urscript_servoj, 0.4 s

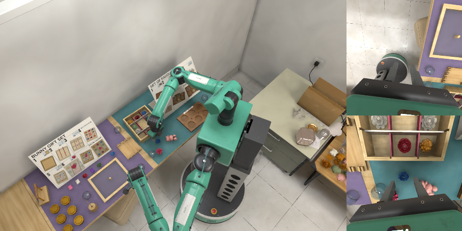R joints 82 10 -99 102 -100 82 107, 465 66 66, -1 -1 -100, -24 -97 1, 52. L joints 96 96 -96 134 90 -91 102, 356 440 178, -1 0 -100, 90 -44 -1, 35. Torso joints 649. Base. Camera -29 740 1630, 25 -48 -84, -90 -44 -2
servoj([1.4297, 0.1791, -1.7199, 1.7771, -1.7373, 1.4332, 1.8661]) # right
rq_move(135) # right
servoj([1.6781, 1.6678, -1.6777, 2.3320, 1.5650, -1.5854, 1.7854]) # left
rq_move(174) # left
set_torso([0.649])
set_base([0.000, 0.000, 0.0000])

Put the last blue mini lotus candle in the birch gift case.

servoj([1.4225, 0.1778, -1.7256, 1.7785, -1.7479, 1.4264, 1.8655]) # right
set_base([0.000, 0.000, 0.0003])
